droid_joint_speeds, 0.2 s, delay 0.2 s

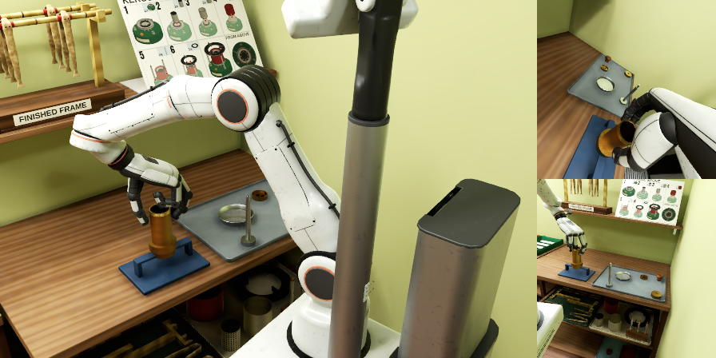R joints -11 26 91 -64 105 98, 590 -23 172, -1 -1 -100, -38 -92 2, 57, tips 22 27 177, 34 106 178, 9 106 178, -14 57 94, -30 56 85. Torso joints 471. Base. Camera -371 759 923, 54 -69 -47, -78 -62 2

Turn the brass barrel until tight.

[0.04, -0.58, 0.78, 0.00, -1.39, -0.53, 0.58, 0.000, 0.000, 0.000, 0.000, 0.000, 0.000, 0.000, 0.000, 0.000, 0.000, 0.000, 0.000, 0.000, 0.000, 0.000, 0.000, 0.000, 0.000, 0.00]
